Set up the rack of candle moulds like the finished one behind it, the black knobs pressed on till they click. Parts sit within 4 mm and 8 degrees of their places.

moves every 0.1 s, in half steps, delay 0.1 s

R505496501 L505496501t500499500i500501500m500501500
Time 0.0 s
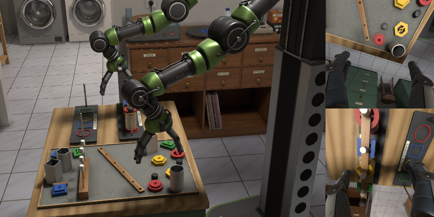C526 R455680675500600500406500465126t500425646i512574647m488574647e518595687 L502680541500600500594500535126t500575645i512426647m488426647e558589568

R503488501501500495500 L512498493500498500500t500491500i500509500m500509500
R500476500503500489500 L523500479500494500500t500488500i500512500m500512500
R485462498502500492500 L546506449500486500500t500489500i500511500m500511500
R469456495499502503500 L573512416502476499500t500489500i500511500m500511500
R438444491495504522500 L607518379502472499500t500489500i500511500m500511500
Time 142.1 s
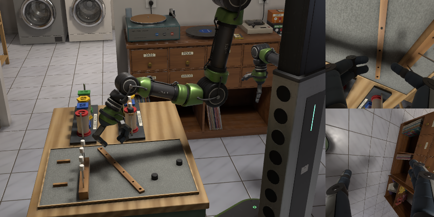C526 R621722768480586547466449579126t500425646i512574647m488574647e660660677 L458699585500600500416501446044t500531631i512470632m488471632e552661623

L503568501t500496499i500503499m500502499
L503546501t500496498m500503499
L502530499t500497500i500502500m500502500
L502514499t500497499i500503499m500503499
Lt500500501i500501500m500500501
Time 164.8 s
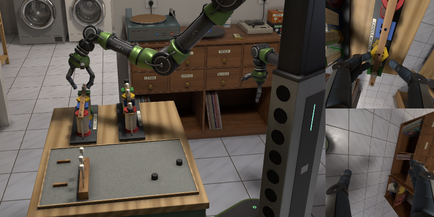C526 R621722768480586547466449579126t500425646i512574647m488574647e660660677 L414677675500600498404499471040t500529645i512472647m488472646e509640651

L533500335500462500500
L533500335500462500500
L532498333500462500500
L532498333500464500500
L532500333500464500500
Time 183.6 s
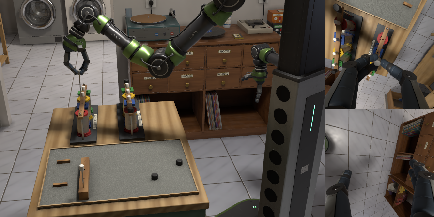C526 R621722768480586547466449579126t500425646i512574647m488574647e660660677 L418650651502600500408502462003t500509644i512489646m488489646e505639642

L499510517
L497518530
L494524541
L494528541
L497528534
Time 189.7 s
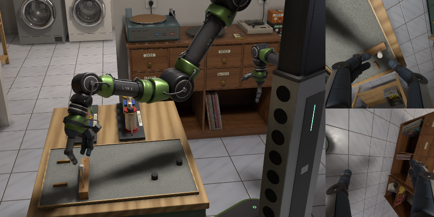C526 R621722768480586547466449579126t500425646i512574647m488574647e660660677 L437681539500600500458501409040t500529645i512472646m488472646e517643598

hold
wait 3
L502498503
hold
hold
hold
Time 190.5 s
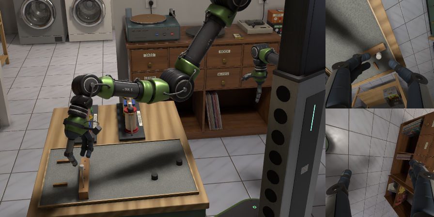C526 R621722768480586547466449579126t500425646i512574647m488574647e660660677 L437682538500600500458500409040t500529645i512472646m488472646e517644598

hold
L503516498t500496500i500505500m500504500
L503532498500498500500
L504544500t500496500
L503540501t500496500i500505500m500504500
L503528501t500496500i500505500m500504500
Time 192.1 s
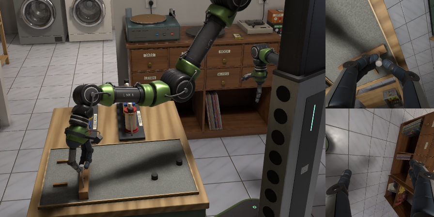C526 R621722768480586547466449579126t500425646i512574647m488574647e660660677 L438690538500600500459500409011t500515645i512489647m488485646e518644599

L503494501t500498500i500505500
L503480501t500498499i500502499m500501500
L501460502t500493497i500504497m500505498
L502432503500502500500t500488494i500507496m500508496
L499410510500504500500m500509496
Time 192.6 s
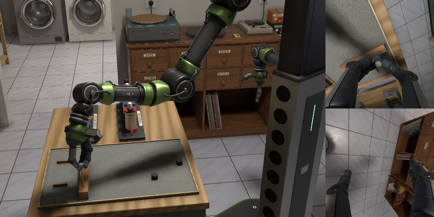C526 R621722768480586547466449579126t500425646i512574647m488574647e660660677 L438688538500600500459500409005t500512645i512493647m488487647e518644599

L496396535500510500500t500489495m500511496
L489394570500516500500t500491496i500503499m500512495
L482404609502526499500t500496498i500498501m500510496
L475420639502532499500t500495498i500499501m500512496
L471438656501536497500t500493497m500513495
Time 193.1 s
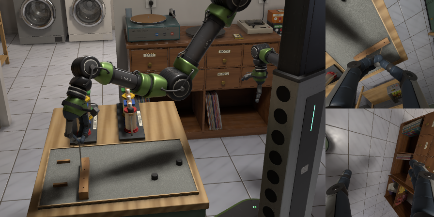C526 R621722768480586547466448579126t500425646i512574647m488574647e660660677 L436667548500600500451500413000t500508643i512498644m488486646e515643601

L469452664501536497500t500492497i500501500
L470460666502538496500
L471462668503538498500m500513495
L471462668503538498500t500492497
L470462666503538498500
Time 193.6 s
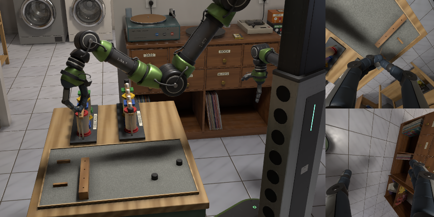C526 R621722768480586547466449579126t500425646i512574647m488574647e660660677 L430657579502600500432501427000t500509644i512498645m488486646e512645614

L469464661503536498500t500494498i500499501
L473466652503534498500t500495498i500497501m500511495
L475472637502530499500
L480476617503528501500t500495498
L484486596503522501500
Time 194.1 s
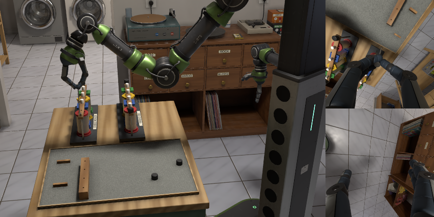C526 R621722768480586547466449579126t500425646i512574647m488574647e660660677 L423649617504600500413503450000t500509644i512497645m488486646e507642627

L489496575503518501500
L492504549502512499500
L498510527
L500508512
hold
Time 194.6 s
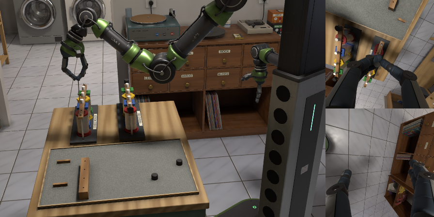C526 R621722768480586547466449579126t500425646i512574647m488574647e660660677 L420649633504600501408504462000t500509644i512497645m488486646e505640633

L503500501501500502500
hold
hold
hold
Li500497502m500512495
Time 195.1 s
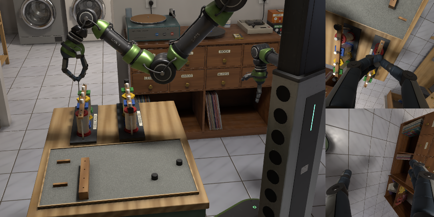C526 R621722768480586547466449579126t500425646i512574647m488574647e660660677 L420650634504600501408504462000t500509644i512497645m488486646e506641633

L503498498
hold
hold
L504496500
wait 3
L502506511
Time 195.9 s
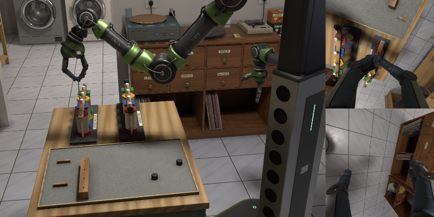C526 R621722768480586547466449579126t500425646i512574647m488574647e660660677 L420650633504600501408504462000t500509644i512496646m488486646e506641633

L500514523
L499524536
L497526542
L498528539
L499528529
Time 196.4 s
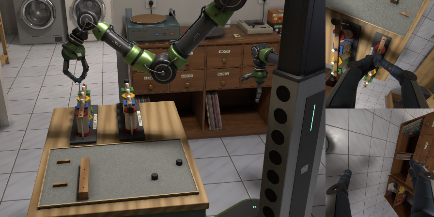C526 R621722768480586547466449579126t500425646i512574647m488574647e660660677 L419653638504600501408504462000t500509644i512496646m488486646e507642635

L500524516
L504520507
L503514501
L504514500
L502512499
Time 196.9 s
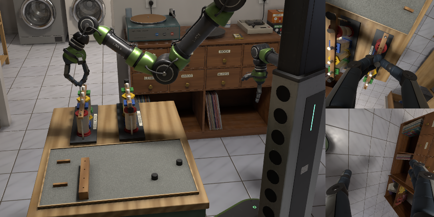C526 R621722768480586547466449579126t500425646i512574647m488574647e660660677 L419659642504600501408504462000t500509644i512496646m488486646e509643636

L503512501
L502508499
hold
L503502498
Lt500496499
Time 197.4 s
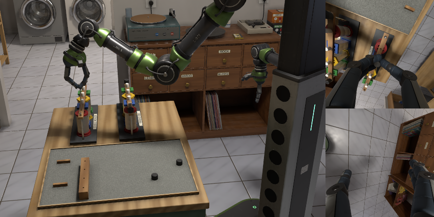C526 R621722768480586547466449579126t500425646i512574647m488574647e660660677 L419662642504600501408504462000t500509644i512496646m488486646e509643636

hold
hold
L502512499
L501530497501500497500
L498552497502500496500
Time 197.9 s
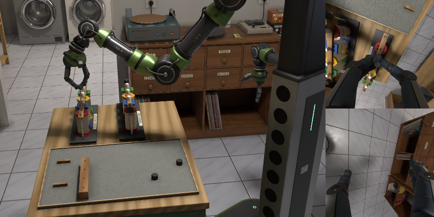C526 R621722768480586547466449579126t500425646i512574647m488574647e660660677 L419663642504600501408504462001t500509645i512496646m488486646e510644636

L498566497502500496500
L498574497502500496500
L499574498502500496500
L502564499
L503554501
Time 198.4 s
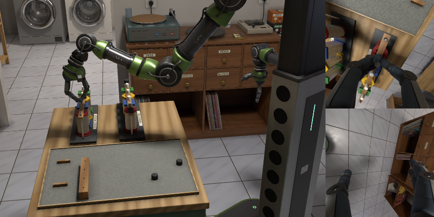C526 R621722768480586547466449579126t500425646i512574647m488574647e660660677 L418678642507600503408508462001t500509645i512496646m488486646e512645635

L504540500
L504528500
L502516499
L502510499
hold
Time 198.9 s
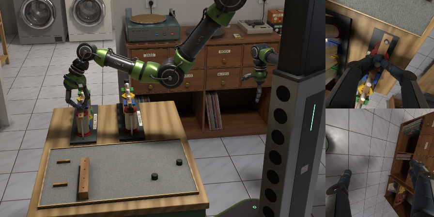C526 R621722768480586547466449579126t500425646i512574647m488574647e660660677 L418685642508600503408508462001t500509645i512496646m488486646e514647635

hold
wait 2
L503498501t500498499i500499500m500506498
Lt500499500i500499500m500501500
Lt500502500i500498500m500498500
L503494501t500503500i500496500m500497500
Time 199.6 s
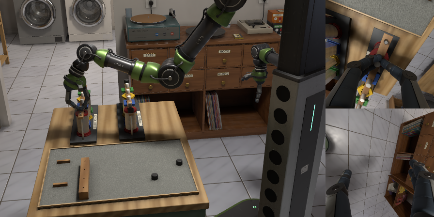C526 R621722768480586547466449579126t500425646i512574647m488574647e660660677 L418686642507600503408508462001t500510645i512497646m488486646e514647635

L503480501t500504500i500495501m500497500
L506464499t500508500i500485501m500493500
L516448492500496500500t500516501i500478501m500484500
L533446482500492500500t500520501i500476500m500482500
L567464464498482501500i500483500m500488500
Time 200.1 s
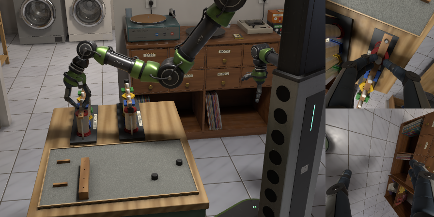C526 R621722768480586547466449579126t500425646i512574647m488574647e660660677 L418682641507600503408508462021t500518645i512484646m488477647e513646635

L600488446497472502500m500496500
L630514433496464500500
L644528424496460500500
L650540420496458500500
L652544419496458500500
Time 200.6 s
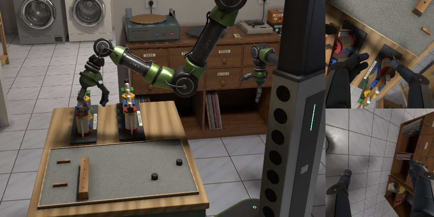C526 R621722768480586547466449579126t500425646i512574647m488574647e660660677 L438680630505600503417506444050t500534646i512468646m488467647e530655631

L652544419496458500500
L652544419496458500500
L652544419498456501500
L652542419498456501500
L650542420497458502500
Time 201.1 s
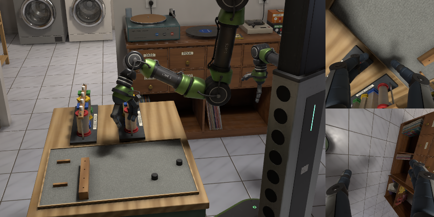C526 R621722768480586547466449579126t500425646i512574647m488574647e660660677 L470689612503600502439503421050t500534646i512467646m488467647e560662627

L649542421496458500500
L644542424496460500500
L637540428498462501500
L622536435497466502500
L604534444498470501500
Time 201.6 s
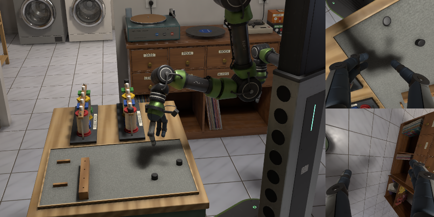C526 R621722768480586547466449579126t500425646i512574647m488574647e660660677 L501698595501600501466501406050t500534646i512467646m488467647e588660634

L581534456497476499500
L560534468498482501500
L539530479
L523524488498494501500
L509514492
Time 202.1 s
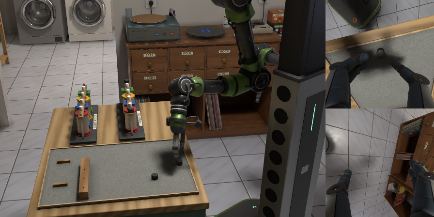C526 R621722768480586547466449579126t500425646i512574647m488574647e660660677 L519705586500600500483500402050t500534646i512467646m488467647e597655645

hold
hold
L500500500
hold
L500502500t500496500i500504500m500504500
L502518499t500495500i500505500m500505500
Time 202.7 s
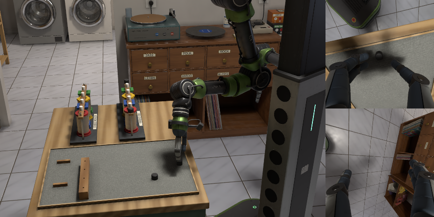C526 R621722768480586547466449579126t500425646i512574647m488574647e660660677 L520707585499600500484500401050t500534646i512467646m488467647e597655646

L502534499t500495500m500505500
L502542499502500499500t500494500i500505500m500505500
L499540498t500494500i500505500m500505500
L499528498t500494500i500505500m500505500
L500518500t500494500i500505500m500505500
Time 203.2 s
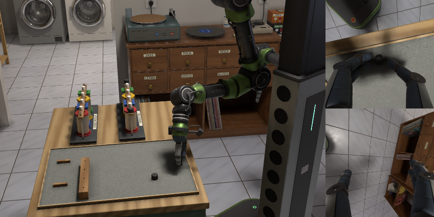C526 R621722768480586547466449579126t500425646i512574647m488574647e660660677 L520714585500600500484501401034t500525646i512475646m488474647e597655646

L500506500t500494500i500505500m500505500
Lt500494500i500505500m500505500
Lt500494500i500505500m500505500
Lt500494500i500505500m500505500
L502498499t500494500i500505500m500505500
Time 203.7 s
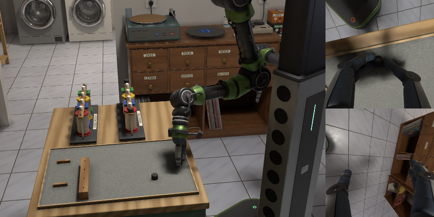C526 R621722768480586547466449579126t500425646i512574647m488574647e660660677 L520716585500600500484500401019t500517646i512481646m488481647e597655646

Lt500500499i500502500m500501500
Lt500494497i500504498m500505498
L500496500t500488494i500508497m500509496
L499484498t500483493i500511496m500513495
L496464500500502500500t500485494
L481436507500506500500
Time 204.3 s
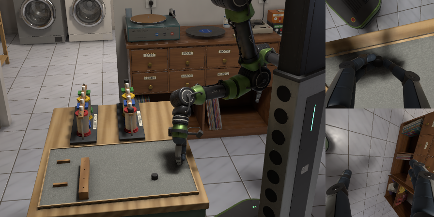C526 R621722768480586547466449579126t500425646i512574647m488574647e660660677 L520715585500600500484500401015t500514645i512483646m488482647e597655646

L461414517499510498500i500511496
L428408532499518498500
L400416547500524500500
L376432562502530499500
L364446573502534499500
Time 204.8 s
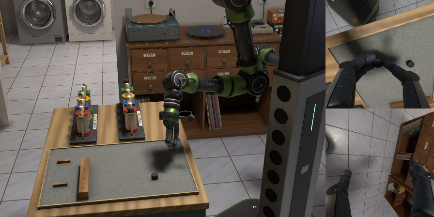C526 R621722768480586547466449579126t500425646i512574647m488574647e660660677 L509698590501600499475500403014t500514645i512483646m488482647e592658638

L361458583502536499500
L363464590502536499500
L366468596503534501500
L369468601503534501500
L373470603503536501500
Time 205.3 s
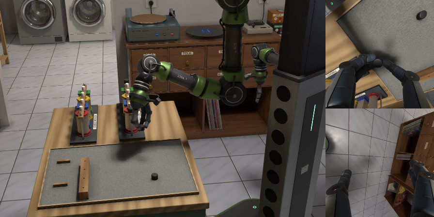C526 R621722768480586547466449579126t500425646i512574647m488574647e660660677 L480689608502600499451500413014t500514645i512483646m488482647e569662628

L376470608503536501500
L381470612503536501500
L384468617503536501500
L392468622501536502500
L396468624501536502500
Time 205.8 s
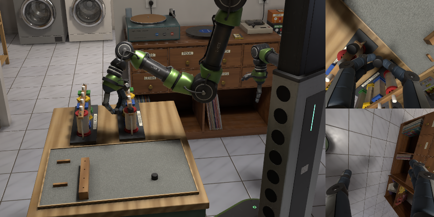C526 R621722768480586547466449579126t500425646i512574647m488574647e660660677 L454683632502600500430502429014t500514645i512483646m488482647e543660631

L400470629501534502500
L405470633503534501500
L410470637503536501500
L414470639503536501500
L419470643503536501500
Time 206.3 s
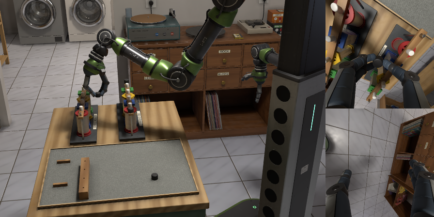C526 R621722768480586547466449579126t500425646i512574647m488574647e660660677 L432677661503600500414502450014t500514645i512483646m488482647e522650643

L424472645503534501500
L434478641503534501500
L441486634503532501500
L452500618503528501500
L463512600503524501500
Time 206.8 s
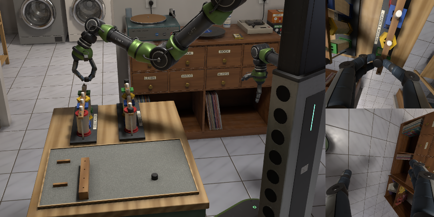C526 R621722768480586547466449579126t500425646i512574647m488574647e660660677 L416672692504600500404503474014t500514645i512483646m488482647e506635658

L475528574501518502500
L484536550501512502500t500487495
L493536527
L498526513501504502500
L499514503
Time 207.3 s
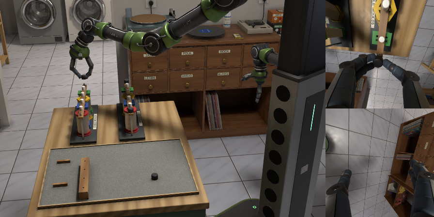C526 R621722768480586547466449579126t500425646i512574647m488574647e660660677 L410677708504600499401504487014t500514645i512483646m488482647e500624666

hold
hold
hold
hold
L503504498502500499500
L502512496
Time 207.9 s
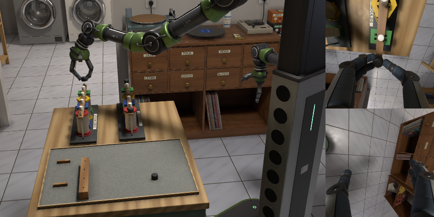C526 R621722768480586547466449579126t500425646i512574647m488574647e660660677 L409679709503600500401503487014t500514645i512484646m488482647e500623667

L502518496
L501518497
L501514497
L502512499
L502508499
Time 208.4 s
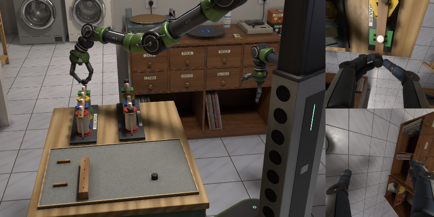C526 R621722768480586547466449579126t500425646i512574647m488574647e660660677 L409683708504600500401504488014t500514645i512484646m488482647e499623666

L502504499
L503502498
L503500498
hold
hold
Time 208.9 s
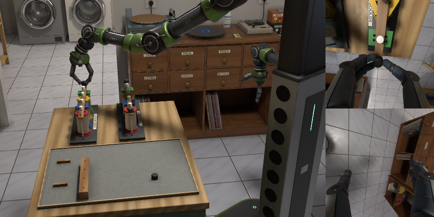C526 R621722768480586547466449579126t500425646i512574647m488574647e660660677 L409685708504600500401504488014t500514645i512484646m488482647e499623666

L504500500t500484494i500515494m500516494
L504506500t500473486i500523489m500525489
L504512500t500467480i500528485m500530485
L503518498
L503524498m500530485
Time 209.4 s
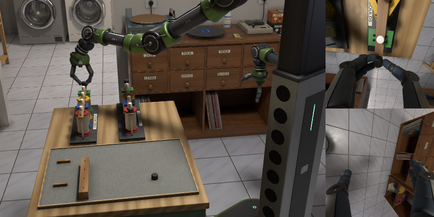C526 R621722768480586547466449579126t500425646i512574647m488574647e660660677 L409685708504600500401504488012t500513644i512485645m488483646e499623666

L505530497
L505532497
L505534497t500467478i500526488m500529486
L505536497
L505532497
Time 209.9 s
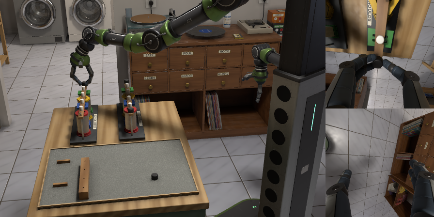C526 R622722768479586547466448579126t500425646i512574647m488574647e660660677 L409686708503600501401503488012t500513644i512485645m488483646e499622667

L505520497
L505508497
L503500498
L504492500
L504490500
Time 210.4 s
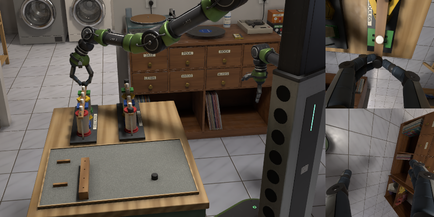C526 R621723769480586547466449579126t500425646i512574647m488574647e660660677 L409686708504600501401504488012t500512643i512484645m488482646e499622667

L504490500
hold
hold
L504494500t500475486i500521491m500523490
L504496500t500491497i500507498m500508498
Lt500501500i500499500m500499500
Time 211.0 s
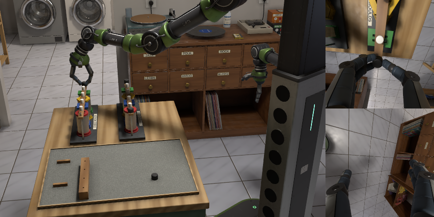C526 R621722768480586547466449579126t500425646i512574647m488574647e660660677 L409686708504600500401504487013t500513643i512484646m488482646e499623666

L504492500t500502500i500498500m500498500
L503478498t500502499i500497499m500497499
L505462497500498500500t500503499i500496500m500496500
L515452482500494500500t500515500i500486500m500488500
L527454460500490500500t500517502i500486501
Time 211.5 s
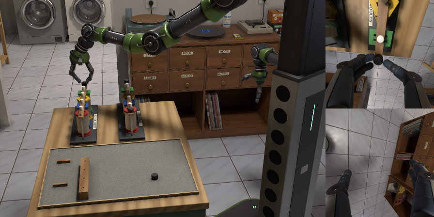C526 R621722768480586547466449579126t500425646i512574647m488574647e660660677 L409682708504600501401504487021t500517643i512480646m488478646e500623666

L548468424500482500500i500489501m500491500
L567486394498474501500t500507501
L581500368498468501500
L590506356498464501500
L593508352497462499500
